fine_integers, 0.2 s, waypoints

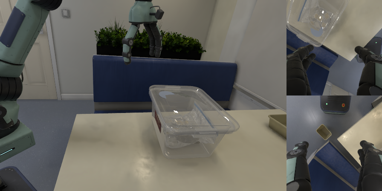R 532 9 335, 0 0 -100, 0 100 0, 152, tips 0 -92 177, 15 90 178, -15 90 178. L 506 557 369, 4 9 -100, -16 -98 -9, 127, tips 0 76 177, 15 -73 178, -15 -73 178. Camera 837 39 500, -46 77 -44, 83 55 10
53240,862,33504,4,-31415,3,15230,0,-9175,17672,1517,9012,17824,-1517,9012,17824,50586,55700,36948,-30424,2492,-528,12654,0,7605,17706,1517,-7299,17840,-1517,-7298,17841

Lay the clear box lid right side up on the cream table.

53209,868,33528,8,-31421,-1,15230,0,-9174,17672,1517,9011,17824,-1517,9011,17824,51801,55811,35537,-29726,3877,-958,11194,0,7005,17706,1517,-6199,17840,-1517,-6199,17841
